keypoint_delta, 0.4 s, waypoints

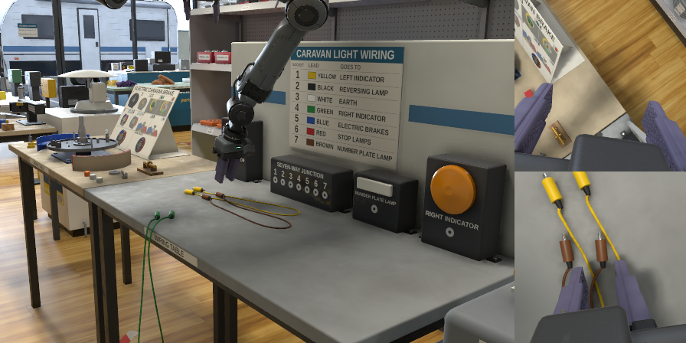R -91 360 1544, -22 94 24, 73 0 68, 30. L -197 -109 2044, 0 86 51, 98 10 -15, 94. Base. Camera 1229, 0 22 98, 100 -1 0

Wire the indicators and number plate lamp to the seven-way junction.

R486552513510500514500500495 L500500500 B500500500
